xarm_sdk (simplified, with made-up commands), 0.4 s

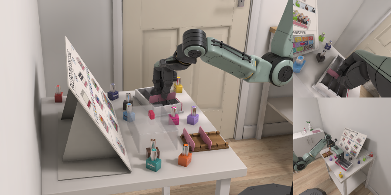R 559 -68 64, 3 -8 -100, 22 -97 9, 0, tips 20 48 148, 31 64 150, 9 64 150, -14 51 68. Base. Camera 916 1152 632, -22 -88 -42, -97 23 2
arm.set_servo_cartesian([559.1, -68.2, 63.9, 175.1, -0.7, 12.6])
arm.set_gripper_position(0)
arm.move_thumb(19.6, 47.6, 148.2)
arm.move_index(30.8, 64.4, 149.7)
arm.move_middle(8.7, 63.8, 149.6)
arm.move_ring(-14.2, 51.3, 67.5)
base.move(0.0, 0.0, 0.0)

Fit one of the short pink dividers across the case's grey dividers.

arm.set_servo_cartesian([558.1, -68.0, 62.5, 175.1, -0.7, 9.4])
arm.set_gripper_position(1)
arm.move_thumb(20.3, 58.5, 144.1)
arm.move_index(29.6, 59.1, 147.3)
arm.move_middle(8.0, 58.3, 146.9)
arm.move_ring(-14.3, 51.4, 67.5)
base.move(-0.1, 0.0, 0.0)
